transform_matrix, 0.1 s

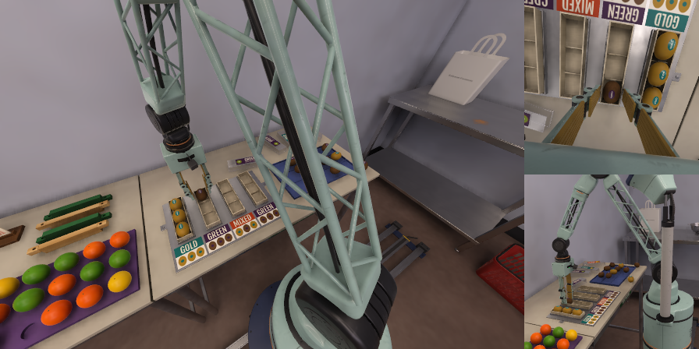R 582 167 916, 0 0 -100, 0 100 0, 57. Base. Head -30 46. Camera 50 170 1493, 60 -35 -72, -50 -87 0
matrix: -1.000 -0.004 -0.001 0.582 -0.004 1.000 -0.002 0.167 0.001 -0.002 -1.000 0.916; gripper: 0.057
base: 0.000 0.000 0.000
head: -0.522 0.803

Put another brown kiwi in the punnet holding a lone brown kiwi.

matrix: -1.000 -0.004 -0.001 0.582 -0.004 1.000 -0.002 0.167 0.001 -0.002 -1.000 0.921
